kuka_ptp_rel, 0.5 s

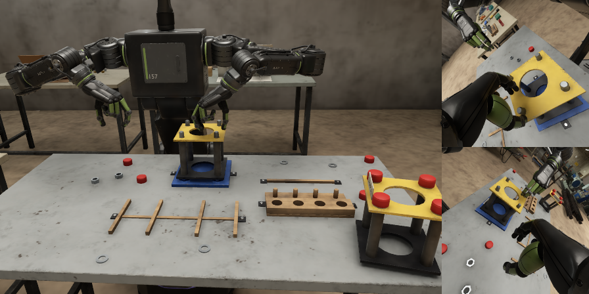R joints 70 53 -60 121 102 -74 -26, 362 -114 1021, 1 1 -100, -1 100 1, 55, tips 15 12 125, 24 82 125, 6 82 125, -10 40 66, -21 39 59. L joints 73 73 -70 126 111 -67 -41, 332 194 998, 0 1 -100, -1 100 1, 55, tips 15 -12 124, 23 -81 125, 6 -82 125, -10 -40 66, -21 -39 60. Torso joints 433. Base. Camera 1350 310 1359, -92 -8 -39, -8 100 -3

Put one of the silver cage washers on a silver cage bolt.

R: PTP_REL {A1 -0.17, A2 0.72, A3 0.33, A4 -0.40, A5 0.63, A6 -0.25, A7 -1.11}
L: PTP_REL {A1 0.03, A2 0.07, A3 0.02, A4 0.11, A5 0.01, A6 -0.01, A7 0.07}
L: GRIP(54.9)
